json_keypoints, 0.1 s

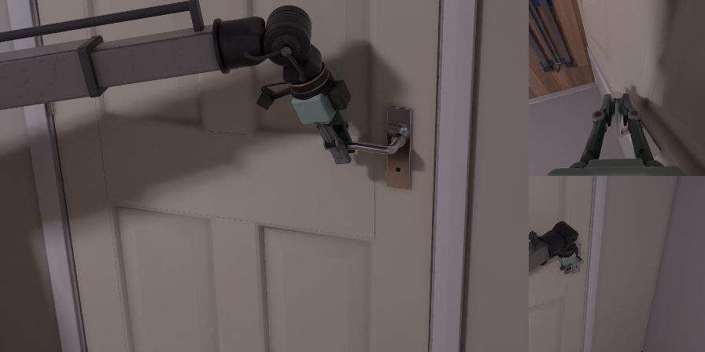R 896 280 951, 26 35 -90, 1 93 36, 14. Camera 1296 -1000 1469, -36 85 -39, 93 37 -4
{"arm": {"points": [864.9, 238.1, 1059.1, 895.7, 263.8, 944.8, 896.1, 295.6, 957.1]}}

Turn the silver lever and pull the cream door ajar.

{"arm": {"points": [856.7, 238.2, 1049.1, 897.2, 270.5, 940.4, 896.6, 289.2, 947.5]}}
